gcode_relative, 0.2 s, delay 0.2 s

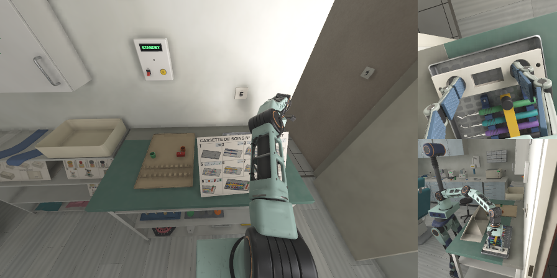R 659 -318 47, 0 -13 -99, -100 0 0, 85. Base. Camera 3 132 681, 72 -3 -69, -4 -100 0

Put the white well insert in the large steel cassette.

G91 G1 X0.1 Y-1.1 Z-4.3 A0.0 B0.0 C0.0 S74.5
